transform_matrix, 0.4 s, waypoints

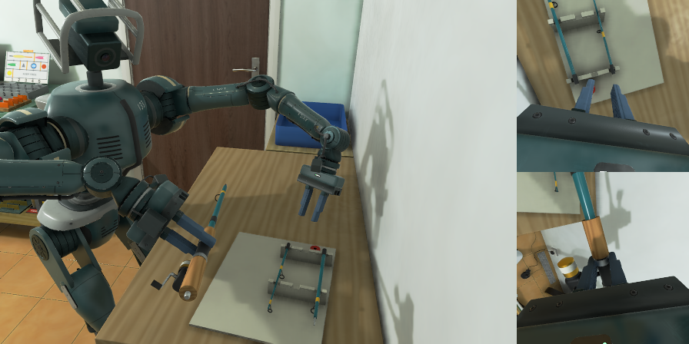R 565 -239 273, 80 27 -54, 41 41 81, 21. L 592 168 137, -8 -42 -91, -98 19 0, 30. Base. Camera 932 -688 699, -45 78 -44, 86 51 3
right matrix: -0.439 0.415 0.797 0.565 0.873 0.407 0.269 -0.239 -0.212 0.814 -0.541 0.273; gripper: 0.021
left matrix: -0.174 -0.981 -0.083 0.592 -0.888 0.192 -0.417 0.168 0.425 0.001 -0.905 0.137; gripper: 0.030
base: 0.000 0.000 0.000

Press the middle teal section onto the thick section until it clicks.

right matrix: -0.436 0.414 0.799 0.567 0.873 0.408 0.265 -0.242 -0.216 0.813 -0.540 0.275; gripper: 0.000
left matrix: 0.276 -0.952 0.133 0.651 -0.861 -0.306 -0.407 0.151 0.428 -0.002 -0.904 0.108
